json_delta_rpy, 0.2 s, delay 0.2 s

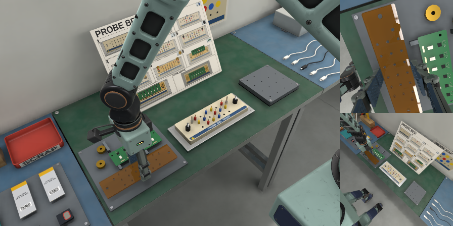R 410 296 45, 0 0 -100, 100 5 0, 55. Base. Camera -8 411 690, 61 -32 -72, -51 -86 -5

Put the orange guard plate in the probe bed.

{"arm": {"position": {"x": 6.9, "y": -37.7, "z": 13.2}, "grip": 0.33}}
